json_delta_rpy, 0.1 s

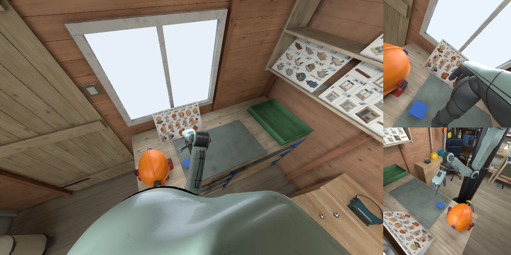R 444 -272 317, 0 0 -100, 97 -25 0, 77, tips 19 -10 148, 20 121 149, 8 52 90, -13 48 80. Base. Head -36 52. Camera 91 -45 1027, 50 -36 -78, -59 -81 0

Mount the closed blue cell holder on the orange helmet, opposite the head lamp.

{"arm": {"position": {"x": 1.1, "y": 0.1, "z": -10.4}, "rotation": {"roll": -1.4, "pitch": 0.5, "yaw": -4.3}, "grip": 0.58, "thumb": {"thumb_x": 0.1, "thumb_y": 1.2, "thumb_z": 0.0}, "index": {"index_x": 0.0, "index_y": -1.1, "index_z": -0.2}}}
